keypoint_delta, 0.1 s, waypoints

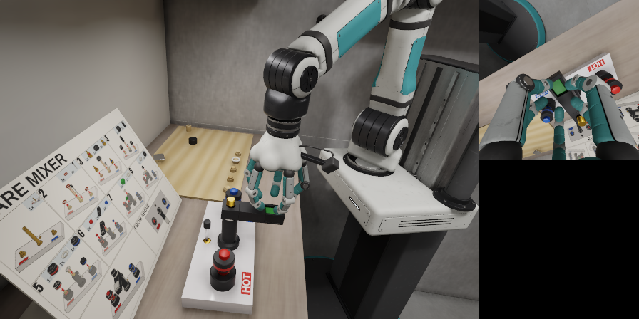R 89 343 464, 0 100 0, -100 0 -1, 43, tips 0 -30 147, 28 -9 146, 17 23 147, -18 25 146, -28 -9 147. Base. Camera 501, 3 48 88, 100 -7 0

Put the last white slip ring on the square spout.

R485500592505500500496500501t500500500i500500500m500500500r500500500l499500500 B500500500
